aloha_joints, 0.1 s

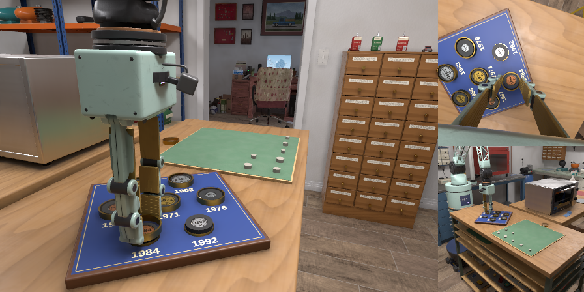R joints 3 41 130 2 10 78, 608 -28 917, -1 1 -100, -99 -13 1, 55. Torso joints 219. Base. Camera 291 -255 1155, 90 29 -31, 32 -95 2
[0.052, 0.710, 2.261, 0.030, 0.179, 1.361, 0.31, 0.219, 0.000, 0.000, 0.000]

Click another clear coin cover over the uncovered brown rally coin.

[0.054, 0.721, 2.258, 0.057, 0.175, 1.332, 0.26, 0.219, 0.000, 0.000, 0.000]
